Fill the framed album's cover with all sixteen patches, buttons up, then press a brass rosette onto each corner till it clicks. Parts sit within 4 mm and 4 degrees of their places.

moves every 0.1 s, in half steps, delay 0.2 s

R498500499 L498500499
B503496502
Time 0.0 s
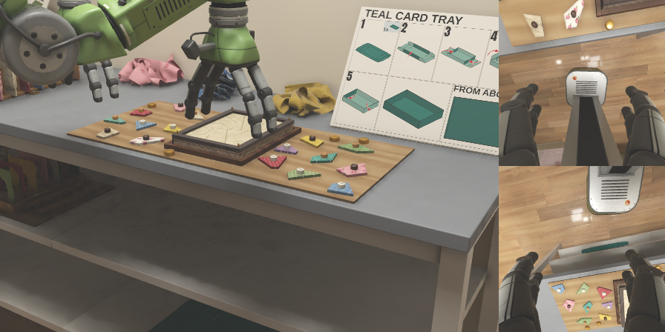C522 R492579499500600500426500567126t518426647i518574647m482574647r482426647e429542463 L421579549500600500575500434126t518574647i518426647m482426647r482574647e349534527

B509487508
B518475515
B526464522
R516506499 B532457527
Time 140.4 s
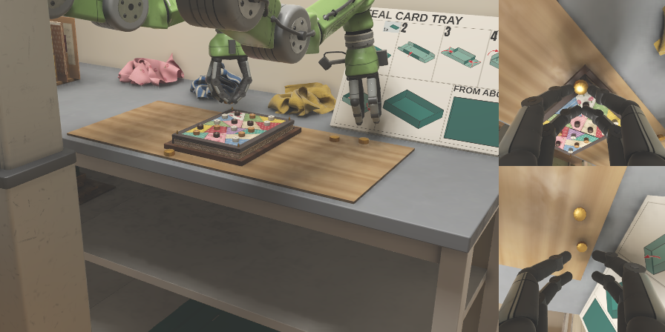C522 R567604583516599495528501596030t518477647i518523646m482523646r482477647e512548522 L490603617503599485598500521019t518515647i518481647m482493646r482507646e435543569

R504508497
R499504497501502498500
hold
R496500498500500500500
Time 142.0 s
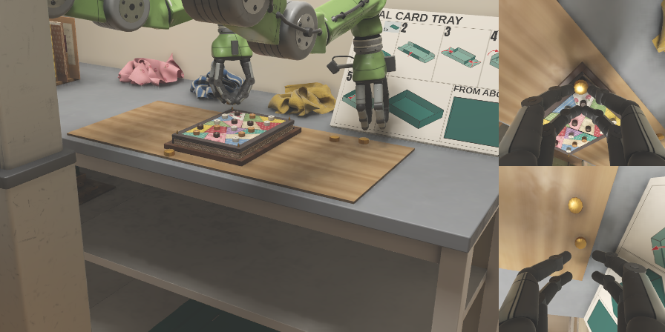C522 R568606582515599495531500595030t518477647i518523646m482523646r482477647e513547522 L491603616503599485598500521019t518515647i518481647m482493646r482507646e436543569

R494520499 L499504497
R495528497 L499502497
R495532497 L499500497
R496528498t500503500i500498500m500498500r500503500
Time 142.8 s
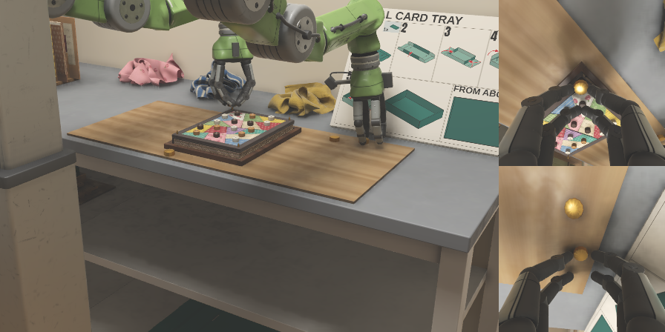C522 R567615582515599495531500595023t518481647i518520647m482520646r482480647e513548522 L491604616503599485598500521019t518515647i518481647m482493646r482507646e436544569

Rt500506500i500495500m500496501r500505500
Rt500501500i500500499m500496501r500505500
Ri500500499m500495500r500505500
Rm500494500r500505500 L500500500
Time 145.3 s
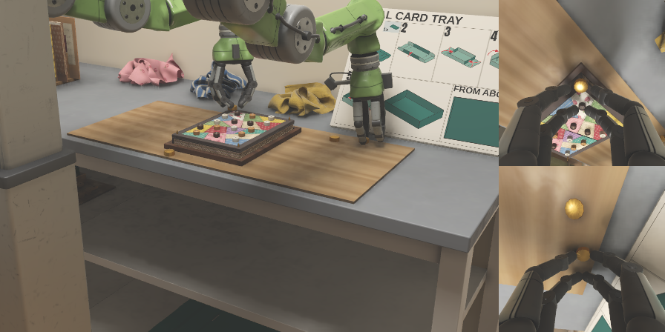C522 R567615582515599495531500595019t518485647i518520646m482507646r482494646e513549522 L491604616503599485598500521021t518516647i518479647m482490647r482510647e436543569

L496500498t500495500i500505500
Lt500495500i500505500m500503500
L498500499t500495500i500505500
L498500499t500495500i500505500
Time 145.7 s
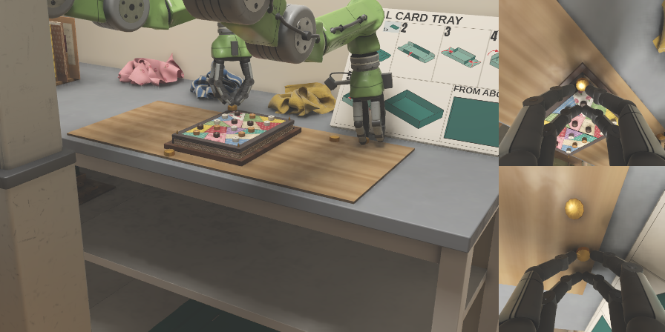C522 R567615582515599495531500595019t518485647i518520646m482507646r482494646e513549522 L491604616503599485598500521011t518510647i518484647m482493648r482507648e436543569

L498502499t500496500i500506500
Li500506500
L496502498i500506500
L496508498i500502499m500504498r500496498
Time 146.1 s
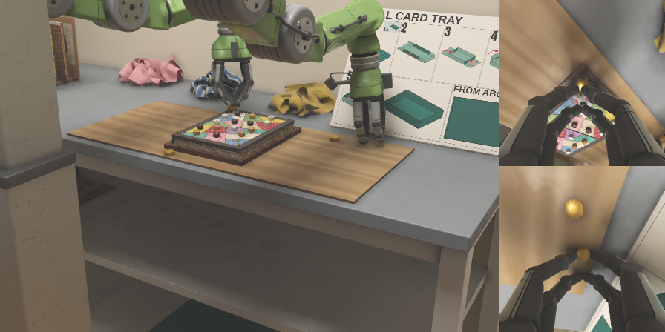C522 R567615582515599495531500595019t518485647i518520646m482507646r482494646e513549522 L491604617503599485598500521000t518505647i518490647m482493648r482507648e436543569

L497514496t500492496i500511495m500513494r500487494
L497520496t501485492i500520489m500522488r500478488
L497528496t501477486i500533480m500533478r500466478
L495534497
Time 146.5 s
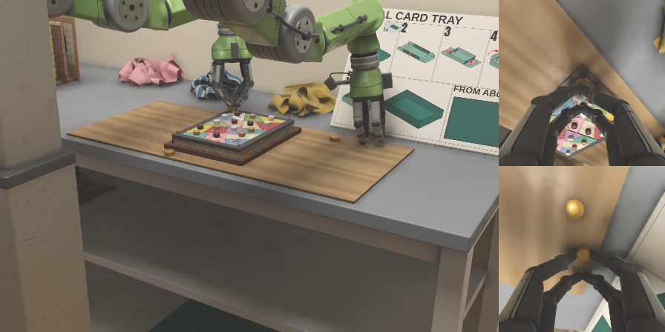C522 R567615582515599495531500595018t518486647i518520647m482507646r482494646e513548522 L491605617504599486598499521000t518504646i518490647m482494647r482506647e436544569

R501500503t500502499i500495498 L496538498t500481489r500468479
L496540498i500532482
L496544498
hold
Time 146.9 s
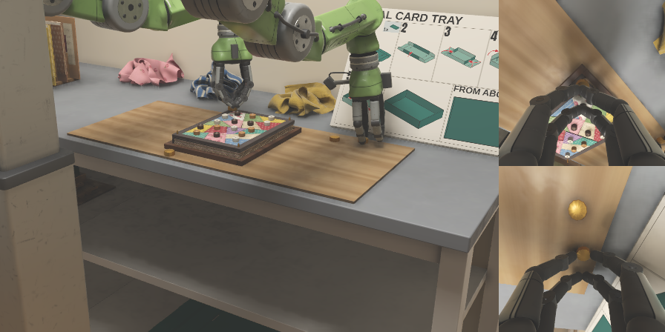C522 R567614581515599495531500595018t518485647i518520646m482507646r482494646e513548523 L491605617504599488598499522000t518500644i518490645m482495647r482505647e436544569

hold
hold
hold
hold
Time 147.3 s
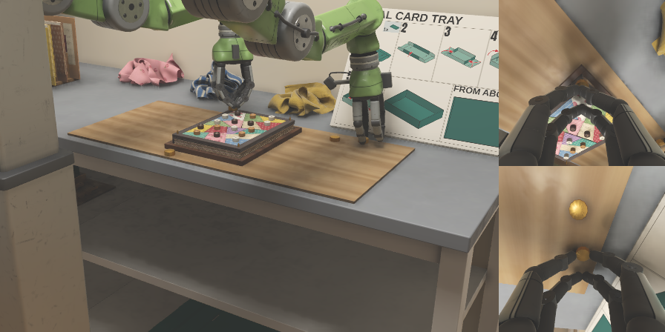C522 R567615581515599495531500595018t518485647i518519646m482507646r482494646e513548523 L492605617504599489598499522000t518500644i518490645m482495647r482505647e437544569

L492534494
L492524494
L492514494
L492504494t500483490i500532483m500532479
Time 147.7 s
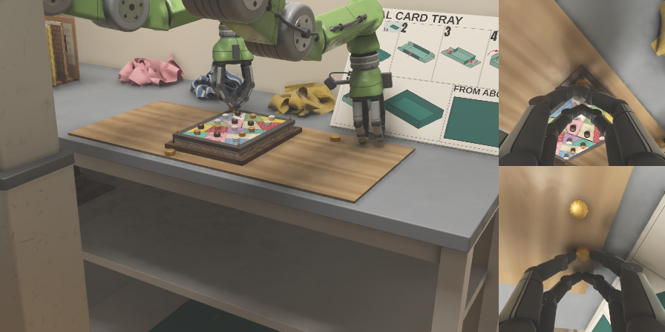C522 R567615582515599495531500595018t518485647i518519646m482507646r482494646e513548523 L492605617503599488598499521000t518500644i518490645m482495647r482505647e437544569

L492496494t500490494i500523489m500522486r500478487
L495490493t500505500i500505497m500503496r500498496
Lt500516501i500492500m500488499r500512499
L497494496t500515501i500490501m500487500r500513500
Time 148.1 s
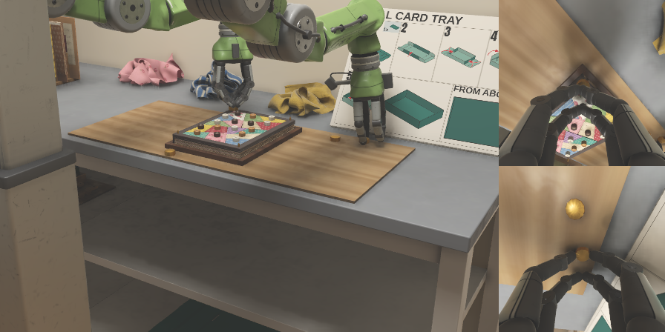C522 R567615582515599495531501595019t518484647i518519646m482507646r482494646e513548522 L491604617503599486598500521000t518503645i518492646m482494646r482505646e436544569

hold
Li500494501
hold
R496496498 L497496496500502500500
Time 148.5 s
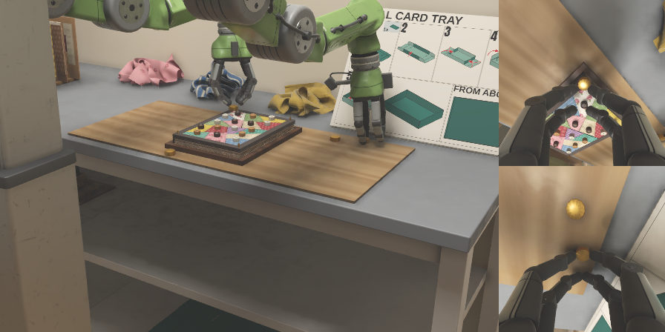C522 R567615582515599495531500595018t518485647i518519646m482507646r482494646e513549522 L491604616503599485598500521019t518518646i518483647m482482646r482517646e436544569

R496492498 L495494493500504500500
R496480498 L487494478500510500500
R492470498 L477496461502518501500
R479464503 L464496439502522501500
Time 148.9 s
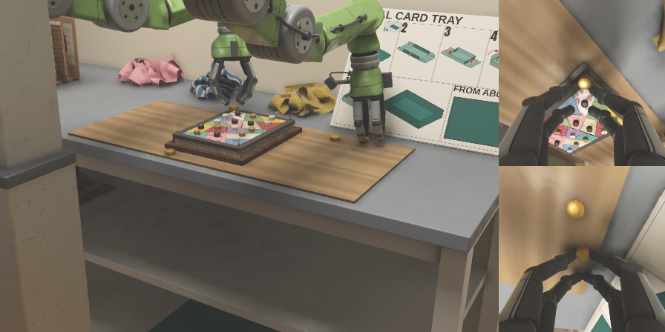C522 R567614582515599495531500595018t518485647i518519646m482507646r482494646e513549522 L490603615503599485598500519021t518518646i518481647m482481646r482518646e435544567

R463462511 L453498420502524501500t500504500i500497500m500497500r500504500
R444464519 L444500402502526501500t500505500i500495500m500495500r500506500
R426468523 L440502389500526500500
R414478528 L437502385500526500500
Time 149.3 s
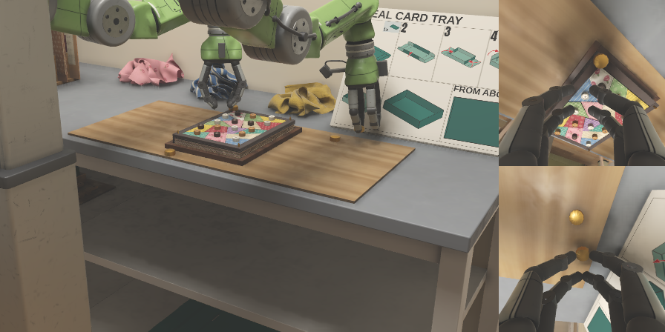C522 R560606585515599495531500595018t518485647i518519646m482507646r482494646e509549523 L480603599500599487600500500026t518521646i518479647m482479646r482521646e425552553

R410488531 L436502387499526502500
R410496531 L440502393499528502500
R417500527 L447502406499526502500
R427500524 L455502421499526502500
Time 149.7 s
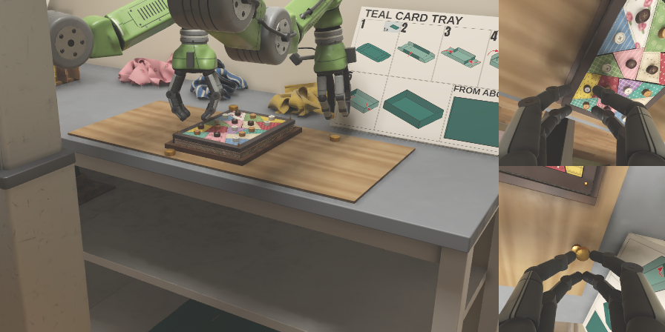C522 R544603592516599495531500595018t518485647i518519646m482507646r482494646e501550526 L468603578499599489599499483030t518523646i518477647m482477646r482524646e408556535

R441500519 L463504436500526500500
R457498514502500501500 L474510453500522500500
R471498508 L482514469501518503500
R485500504 L491514482499512502500
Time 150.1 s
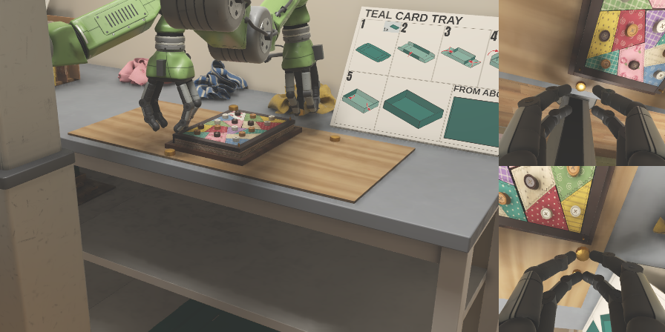C522 R529603598515599495531500595018t518485647i518519646m482507646r482494646e495550528 L458604562497599490593499463031t518523646i518477647m482477646r482524646e397556526

R495500502 L497510492
L499506497
R499500497
hold
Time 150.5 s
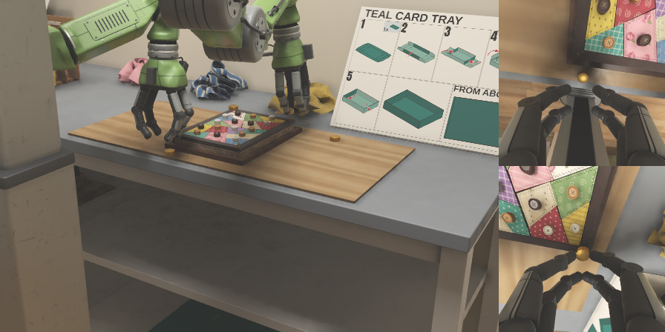C522 R527603599515599495531500595018t518485647i518519646m482507646r482494646e494550529 L457606560496599490591500458031t518523646i518477647m482477646r482524646e395557525

hold
hold
hold
hold
R503500499 L501502498
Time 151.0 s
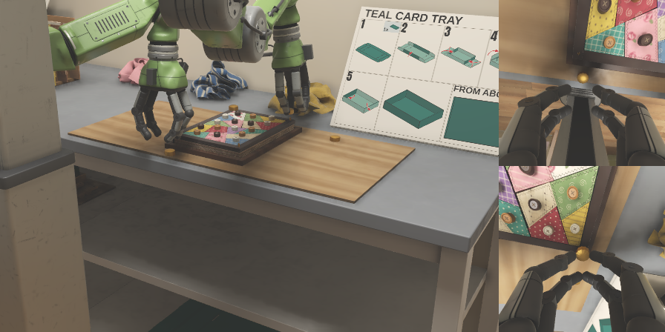C522 R527603599515599495531500595018t518485647i518519646m482507646r482494646e494550528 L456606560496599490591500458031t518523646i518477647m482477646r482524646e395557525

hold
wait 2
R500502496 L500504500
R504504493 L502510501
R504506493 L502522501
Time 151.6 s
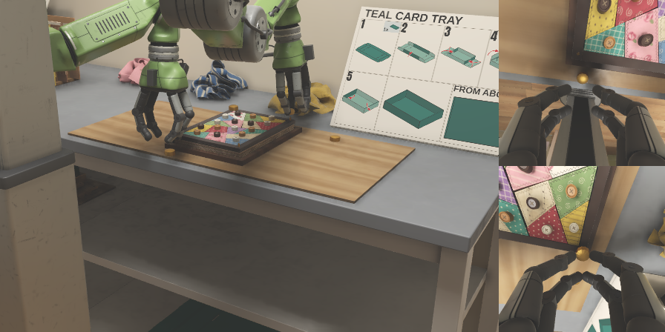C522 R527604599515599495531500595018t518485647i518519646m482507646r482494646e494550528 L457607560496599490591500458031t518523646i518477647m482477646r482524646e396558525

R503504495 L502532501
L502534501
L500528500t500498500i500503500m500503500r500498500
L499520497t500496500i500505500m500505500r500496500
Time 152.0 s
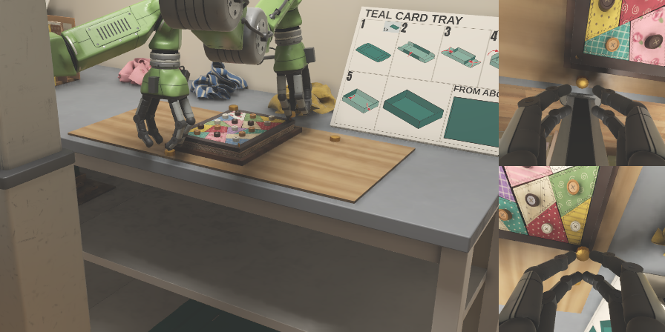C522 R528605598515599495531500595018t518485647i518519646m482507646r482494646e494551528 L457612561496599490591500458031t518523646i518477647m482477646r482524646e396560525

L499508497i500505500
Lt500496500i500505500m500505500r500496500
L501504498t500496500i500506500m500505500r500496500
L501504498t500496500m500505500r500496500
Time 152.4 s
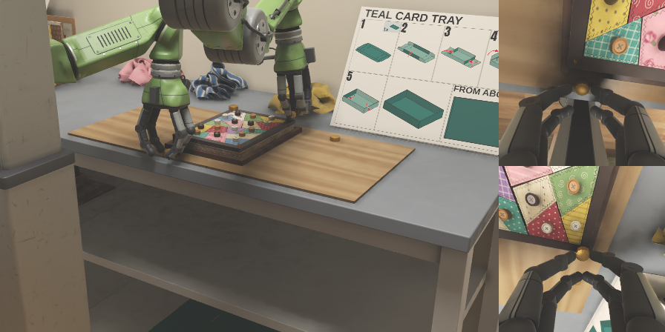C522 R528605598515599495531500595018t518485647i518519646m482507646r482494646e494551528 L457615561496599491591500458025t518519646i518478647m482481646r482520646e396561525

Ri500497500 Lt500496500m500505500r500496500
Lt500496500i500506499m500505500r500496500
R500500500 Lt500496500i500507499m500505500r500496500
Lt500501500i500502499m500505500r500496500
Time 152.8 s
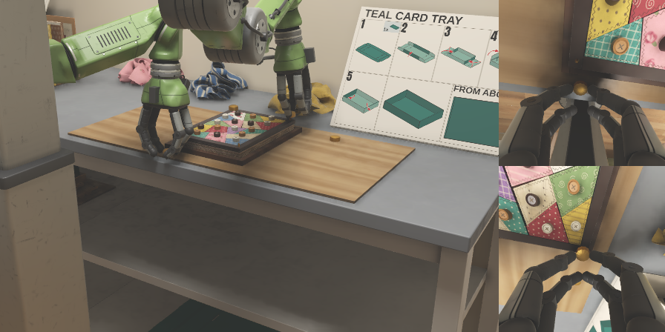C522 R528605598515599495531500595019t518485647i518520646m482507646r482494646e494551528 L457615561496599491591500459020t518515646i518479647m482487647r482515646e396561525

R500502500 Lm500505500r500496500
R500504500 Lm500505500r500496500
R499506497 Li500501500m500505500r500496500
R499508497 Li500500501r500496500
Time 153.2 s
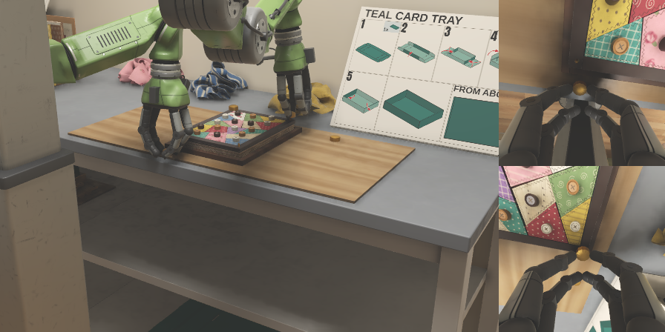C522 R528605598515599495531500595019t518485647i518520647m482507646r482494646e494551528 L457615561496599491591500458021t518515646i518478646m482493647r482511646e396562525

R499508497 Lr500496500
R501504498 Lr500495500
R501504498 Lt500498499i500504499m500505498r500497498
Lr500497498
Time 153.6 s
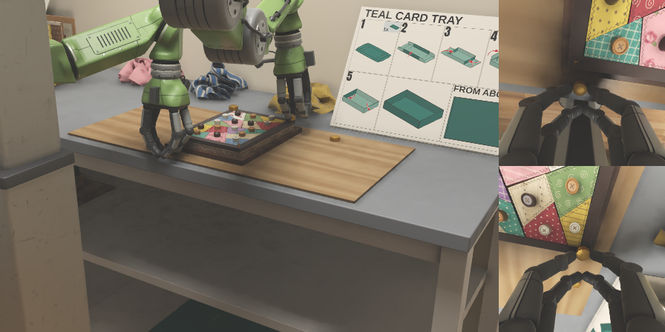C522 R528607598515599495531500595019t518485647i518520647m482507646r482494646e494551528 L457615561496599491591500458022t518515646i518478647m482495647r482508647e396562525

hold
hold
Rt500502500i500497500r500501500
R499502497t500501500i500499500m500499500
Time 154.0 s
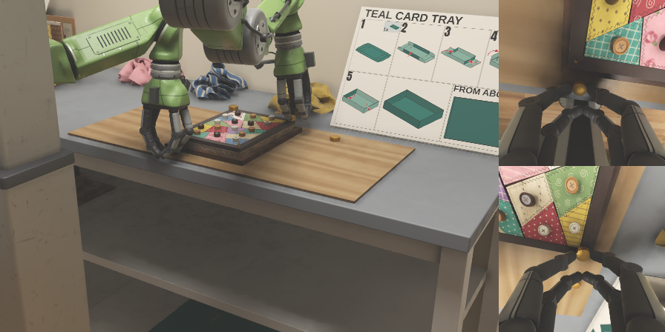C522 R528607598515599495531500595019t518485647i518520647m482507646r482494646e494551528 L457615561496599491591500458020t518514646i518478646m482495647r482508647e396562525

Rt500499500i500501500m500501500r500499500
Rt500498500i500501500m500502500r500499500
R501498498t500497500i500502500m500503500r500498500
R501492498t500496500i500503500m500503500r500497500
R500486500t500494500i500506500m500509500r500491500
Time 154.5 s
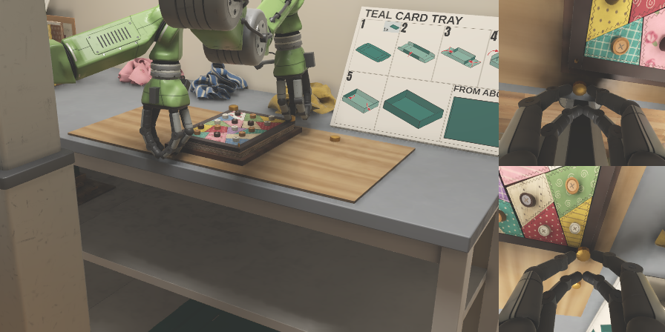C522 R528607598515599495531500595021t518484647i518521647m482508646r482492646e494551528 L457615561496599491591500458020t518514646i518478646m482496647r482508647e396562525

R500482500t500504500i500496500m500498501r500502501
R500484500
R499490502t500505500m500496500r500505500
Rt500505500i500494500m500494500r500506500
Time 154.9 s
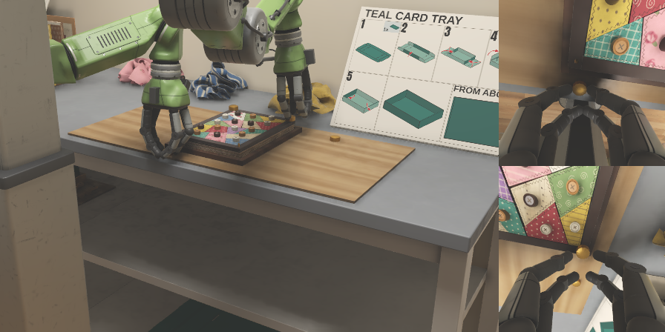C522 R528604598515599495531500595021t518484647i518521647m482511647r482490647e494551528 L457615561496599491591500458020t518514646i518478646m482496647r482508647e396562525

R498500499t500505500i500494500m500495500
R499502497t500505500i500494500m500495500r500503500
R501502498t500505500i500494499
R501502498t500505500i500494500
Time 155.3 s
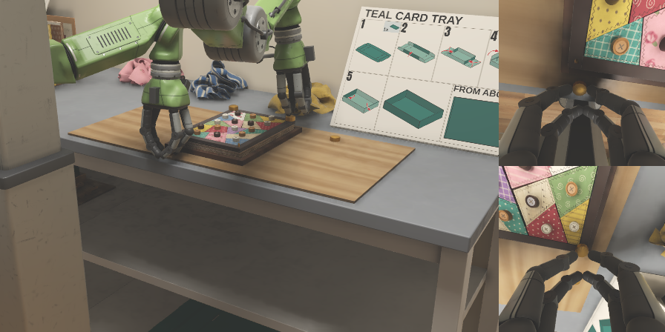C522 R527604599515599495531500595010t518489647i518515647m482507648r482494648e494550528 L457615561496599491591500458020t518514646i518478646m482496647r482508647e396562525

R501502498t501505500i500494500
R501502498i500495500
R501504498t500501499i500498499m500496498r500504498
R499510497t500506497i500490496m500489495r500511495
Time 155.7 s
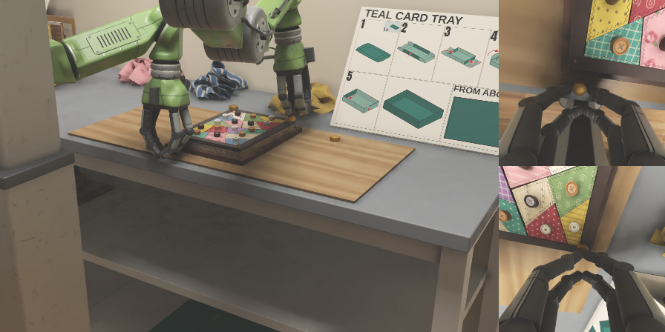C522 R528605599515599495531500595000t518495647i518509647m482507648r482493648e494550528 L457615561496599491591500458020t518514646i518478646m482496647r482508647e396562525

R499516497t500515492i500478488m500477487r500523487
R500522496t500523487i500468480m500466478r500534478
R500530496m500467478r500533478
R502536496 Lt500498500
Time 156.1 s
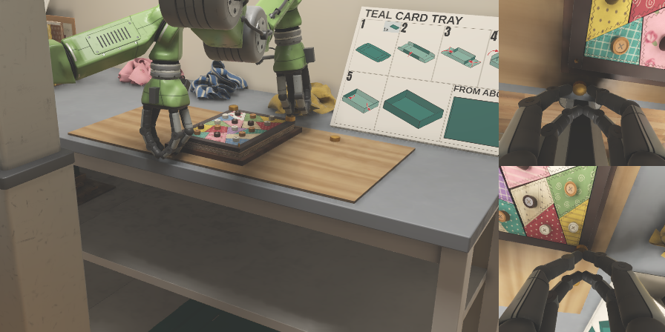C522 R527605599515599496531499595000t518495646i518506646m482505647r482495647e495550529 L457615561496599491591500458020t518514646i518478646m482496647r482508647e396562525

R502542496m500468479 L502502501500500500500
R502544496 Li500502500
R502548496
Ri500472483
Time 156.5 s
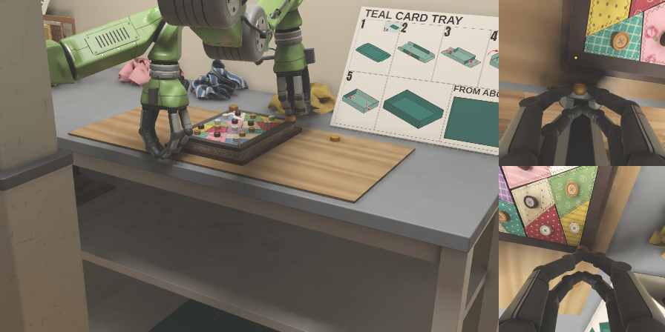C522 R527605599514599497531498595000t518496645i518505645m482505647r482495647e495550529 L457615560496600491591500458019t518514646i518479646m482496647r482508647e396562525

hold
hold
R502538496
R502530496
R501518498
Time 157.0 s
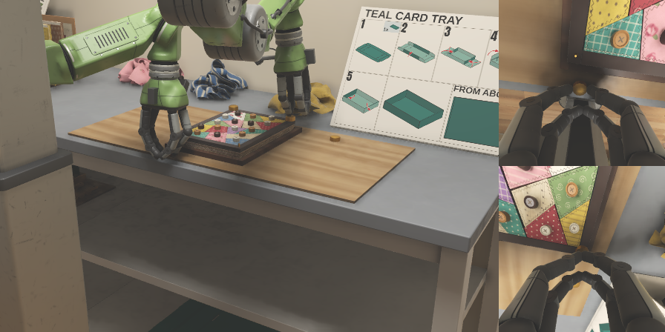C522 R527605599514599497531498595000t518496645i518505645m482505647r482495647e495550529 L457615560496600491591500458019t518514646i518479646m482496647r482508647e396562525

R501508498t501521489m500469479r500532479
R501500498t501513493i500481489m500478486r500522486
R499494497t500498499i500499498m500498496r500503496
R499494497t500487501i500511502m500512500r500488500
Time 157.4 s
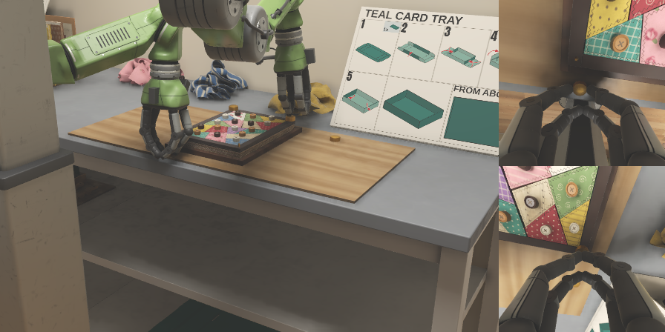C522 R528605599514599496531500595000t518496645i518505645m482505647r482495647e495550529 L457615561496599491591500458019t518514646i518479646m482496647r482508647e396562525

R499494497t500487501i500513501m500513500r500487500
R499496497500500500500i500511502m500511501
Rm500506501
hold
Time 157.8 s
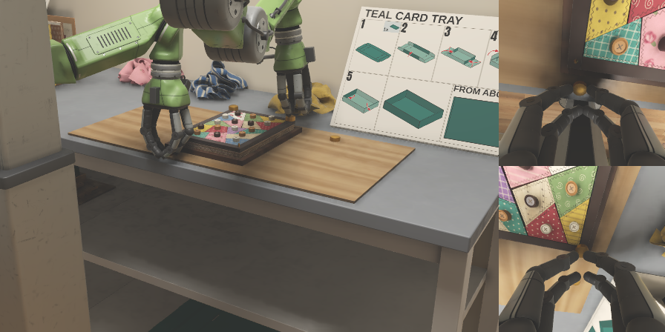C522 R528604599515599495531500595015t518484646i518515646m482515646r482485646e495550529 L457615561496599491591500458019t518514646i518479646m482496647r482508647e396562525

R508498493500502500500 L498500499
R523496485500508500500 L498496499
R556496468500518500500 L499484497
R587498452500526500500 L501472498
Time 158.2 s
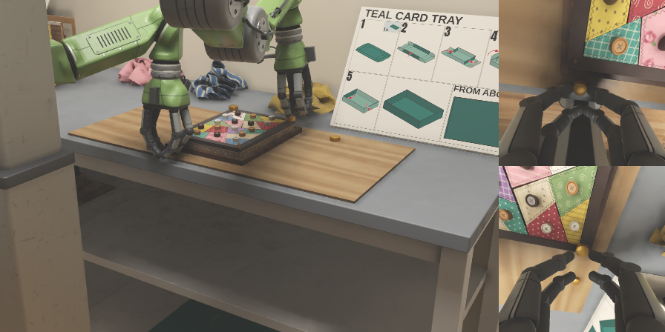C522 R529604598515599495532500595020t518482647i518518647m482518647r482482646e496550528 L457615561496599491591500458019t518514646i518479646m482496647r482508647e395561525

R596504448500528500500 L501466498
R584508453500526500500t500497500i500503500m500503500r500497500 L502466501500502500500
R554510469499518497500t500495500i500506500m500505500r500495500 L505466525500508500500
R525508486499508497500i500505500m500505500 L509470549499514502500
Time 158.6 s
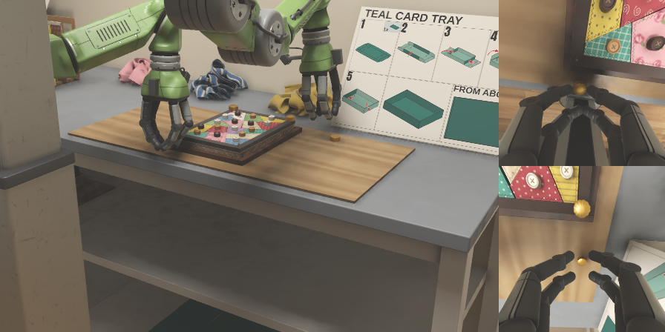C522 R548605587513599492551500586021t518481647i518518647m482519647r482481646e504551524 L458608561496600491591499458019t518514646i518479646m482496647r482508647e396559525

R504506496 L509480554502516501500
Rt500499500 L507490544502514501500
R496500498500500500500 L503496524
R499498497 L501498507
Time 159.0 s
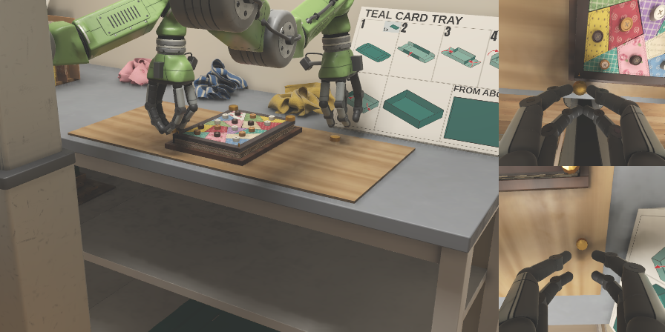C522 R552606585513599491554500584030t518477647i518523647m482523647r482477646e505551523 L460604570495599491586500449019t518514646i518479646m482496647r482508647e403554530

L499500497501502498500
hold
hold
hold
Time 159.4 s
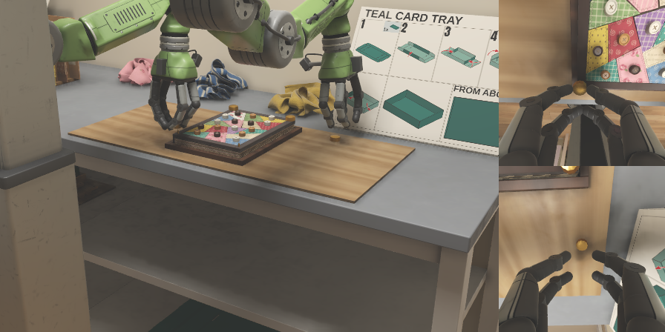C522 R552606585513599491554500584030t518477647i518523647m482524647r482477646e506551523 L460604572495599491585500447019t518514646i518479646m482496647r482508647e403554531

hold
R498504499 L501500498
R498510499 L502502496
R499520497 L502504496
R501528498 L502504496
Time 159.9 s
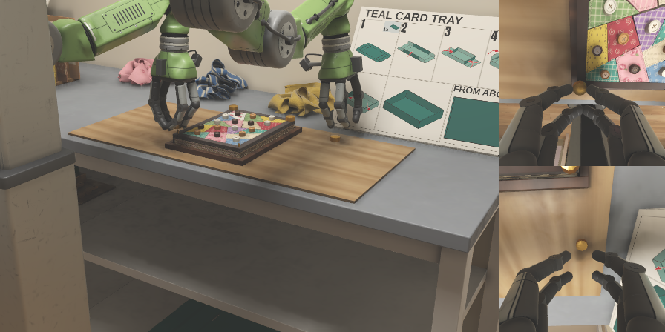C522 R551607585513599491554501584030t518477647i518523647m482524647r482477646e506551523 L460604572495600492585500447019t518514646i518479646m482496647r482508647e403555531

R500532500
R498526499t500503500i500497500m500497500r500502500
R497518496t500505500i500495500m500495500r500504500
R499508497i500495500m500495500r500504500
